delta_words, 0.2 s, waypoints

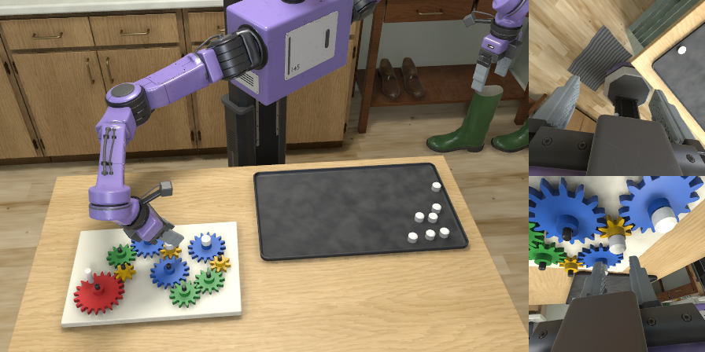R -214 955 832, 44 83 33, -60 0 80, 33. L 566 787 1204, 0 100 0, -75 0 -66, 94. Base. Camera 1912, 0 68 73, 100 1 0

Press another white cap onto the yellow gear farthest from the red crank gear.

R right 100 up 20 away 20 tipnear 3 tipleft 4 L right 2 down 1 B500500500
